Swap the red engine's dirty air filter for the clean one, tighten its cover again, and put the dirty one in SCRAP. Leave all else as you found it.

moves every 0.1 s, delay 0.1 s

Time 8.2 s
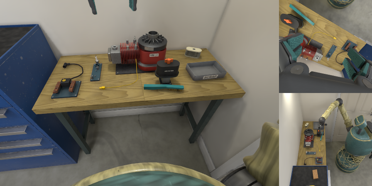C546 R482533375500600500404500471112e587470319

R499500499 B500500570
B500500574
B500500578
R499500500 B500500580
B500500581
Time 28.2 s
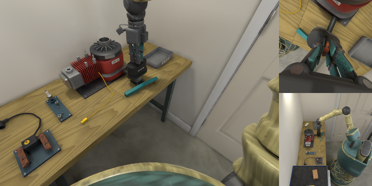C546 R499589393500600500547500588015e551461311

R500500499500499500500
R501500499500488500500e512503505
R501500499500473500500
R500500499500459500500e535510517
R500500499500449500500
R500499499500445500500e545519523
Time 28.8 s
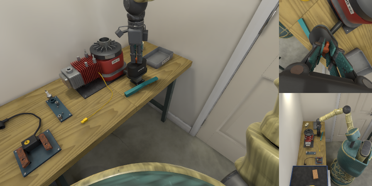C546 R499589393501600501492500600015e563465317

R500499500499445500500
R500499500499445501500e542524524
R500499500499445501500e541526524
R500499500499445500500e537528523
R500499500499445500500
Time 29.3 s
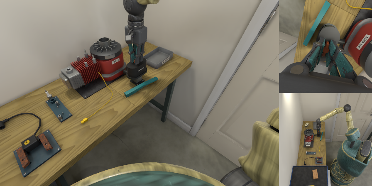C546 R499589393501600501416500554015e581474327

R499499500499445500500e530529520
R499498500499445500500
R499498500499446500500e524528518
R499498500499446500500
R499498500499445500500e519526516
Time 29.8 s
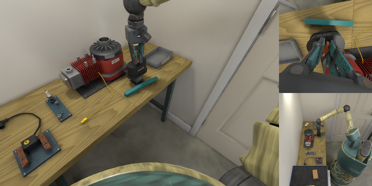C546 R499589393501600501410501456015e596488337

R499498500499445500500
R499498500499445501500e515524513
R499498500499445501500e514524513
R499498500499445500500
R499498500499445500500e510522511
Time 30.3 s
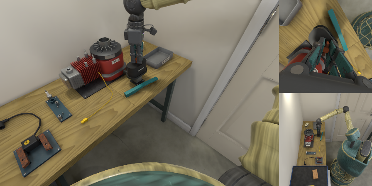C546 R499589393501600501492501400015e604502344

R499498500499445500500
R499498500499445500500e508521509
R499498500499446500500
R499498500499447500500e506518508
R499497499499448500500
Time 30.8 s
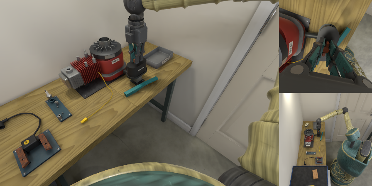C546 R499589393500600501581500441015e609512349

R499497499499448500500e504516508
R499497499499447499500
R499497499499447499500e502514507
R499497499500448499500
R499497499500448499500e501513506
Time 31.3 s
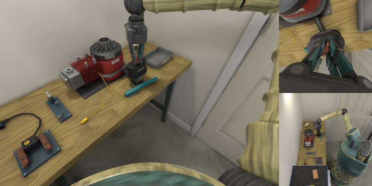C546 R499589393500600501594500534015e612521353

R499497499500452499500
R500497500500458499500
R500497500500471499500
R500497500500487499500e500504502
hold
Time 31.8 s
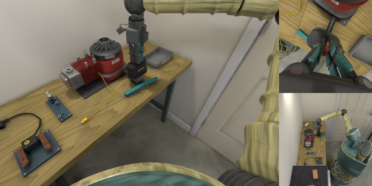C546 R499589393500600500547500588015e613527355

hold
R500497500500501499536
hold
hold
R499500499
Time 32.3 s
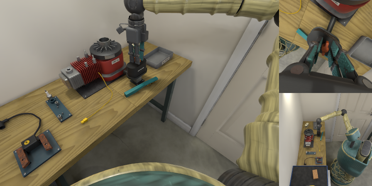C546 R499588393500600500547500588051e613527356

R499501499500500500500
hold
R500500500500502500500
R500500500500514500500
R500500500500529500500
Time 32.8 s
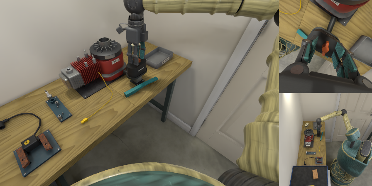C546 R499589393500600500551500586051e613527355

R500499499500541500500e498490496
R499499499500548500500
R499500500500551500500e497488495
R500500500500552500500
R500500500500552500500e496486495
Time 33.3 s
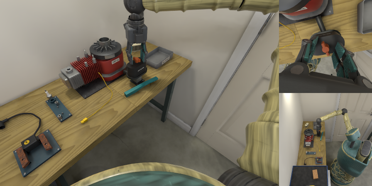C546 R499588393500600500598500521051e612521353

R499499499500552500500
R499499499500553500500e495485494
R500499500500552500500
R500500500500553500500e494484493
R499499499500554500500
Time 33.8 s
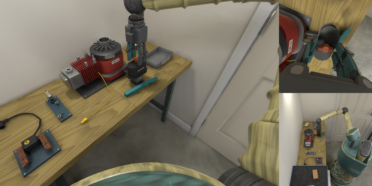C546 R499589393500600500564500423051e609511349

R500499499500554499500e492482492
R500499500500555500500
R500500500500555500500e491480490
R500500499500555500500
R499500500500554500500e488479489
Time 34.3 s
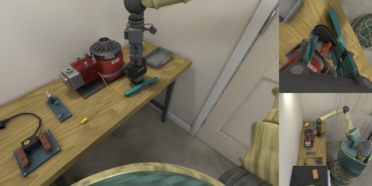C546 R499589393500600500467500406051e604500343

R499499500500555500500e487479489
R500499500500555499500
R500499499500554499500e482475486
R499499499501555500500
R500500500501555500500e480476484
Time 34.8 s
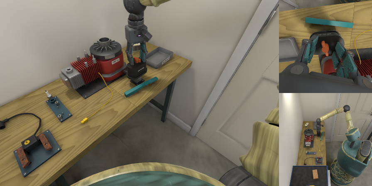C546 R499588393500600500405500469051e597490338

R500500500500555500500
R499500500500554500500e473475482
R499499500500555500500
R500499499500555500500e468475480
R500500500500554500500
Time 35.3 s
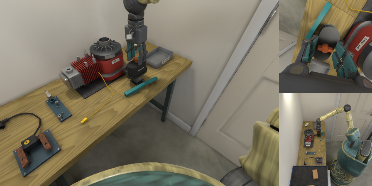C546 R499588393500600500432500574051e580473326

R500501500500554500500e463478479
R499500500500555499500e460479478
R500499499500555499500e458481478
R500499500501549499500
R500500500501541500500e466489483
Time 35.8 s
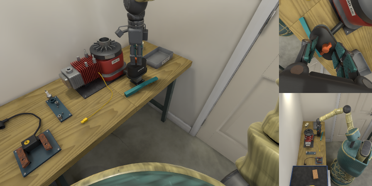C546 R499588393500600500517500598051e563464317

R500500500500526500500
R501500500500511500500
hold
hold
R499500499500500500460
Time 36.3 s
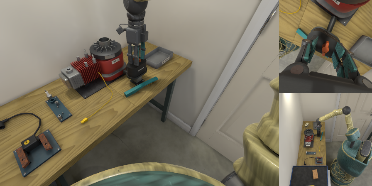C546 R499588393500600500548500588051e552461312

R500500500500500500460
R500500500500500500461
hold
hold
hold
R500500500500496500500
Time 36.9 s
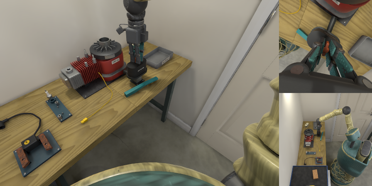C546 R499588393500600500548500588015e552461312

R500499499500484500500e515504507
R499498499500470500500
R499497499500457500500e537512518
R499497499500448500500
R499496499499445500500e545520522
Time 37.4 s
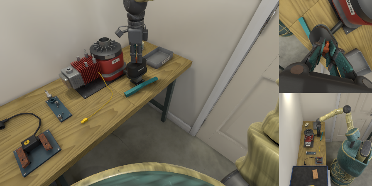C546 R499588393501600501489499599015e566466318

R499495500499445500500e544523523
R499494500499445501500e541524522
R499493500499445500500e538525521
R499493500499445500500e535527521
R499493500499445500500e532527520
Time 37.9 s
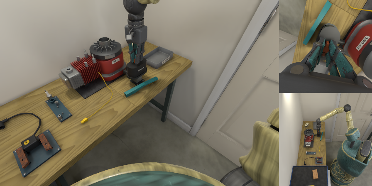C546 R499588393501600501414500551015e583476328

R500493500499445500500e529527518
R500492500499445500500e525526517
R500492500499445500500e522526516
R500492500499446500500e519525515
R500492500499446500500e517524513
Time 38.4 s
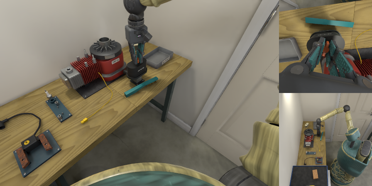C546 R499589393500600501417501444015e600493339

R500492500499445500500e515524513
R500492500499445500500e513523512
R500492500500445500500e511521511
R500492500500444500500e510520510
R500492500500444500500e508519509
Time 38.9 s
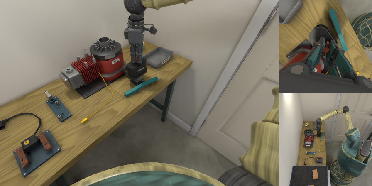C546 R499589393500600501496501400015e606503345

R499492500500445499500e506518509
R499492500500446499500e505517508
R499492500500447500500e505515507
R499492500500447500500e504513506
R499492500500447499500e503512506
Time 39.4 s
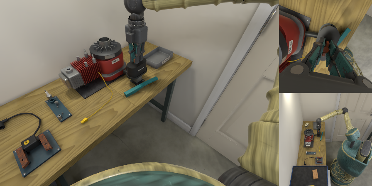C546 R499589393500600500588500452015e610516350

R499491500500447500500e503513506
R499491500500448500500e503512505
R499491500500448500500e502512505
R499491500500447500500e502512505
R499491500501448500500e501511505
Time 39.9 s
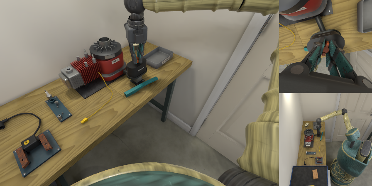C546 R499589393500600500593500538015e612522353

R499491500501453500500e501509504
R499491500500460500500e500506503
R499491500501475500500e500502501
R499491500501490500500
hold
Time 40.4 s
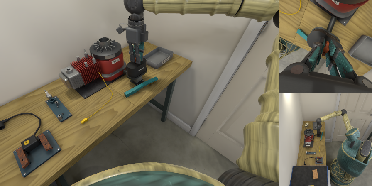C546 R499589393500600500548500588015e613528356

hold
R499491500501500500536
hold
hold
R499501499
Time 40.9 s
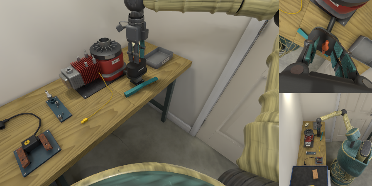C546 R499586393500600501547499588052e613528356

R500502500499504500500
R500500499500516500500
R499500499500529500500
R499500499500541500500e498491497
R500500500500548500500
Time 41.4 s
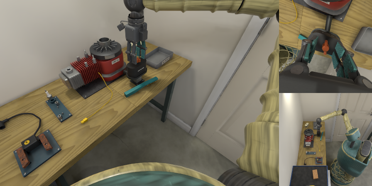C546 R499587393500600500571500570051e613525355

R500500500500550500500e497488495
R499500499500550500500
R499501499500551500500e496487495
R500500500500551500500
R500500500500551500500e496486494
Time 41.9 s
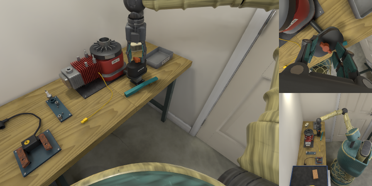C546 R499587393500600500596500474051e611517351

R500500500500551500500
R499500500500550500500e495486494
R499500499500550500500
R500501499500550500500e494484493
R500500500500551500500
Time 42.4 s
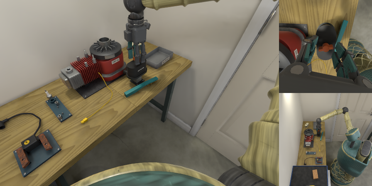C546 R499588393500600500543500410051e608511349

R500500500500551500500e492483492
R499500500500548499500
R500500499500541500500e492485492
R500500499500530500500
R500500500500516500500
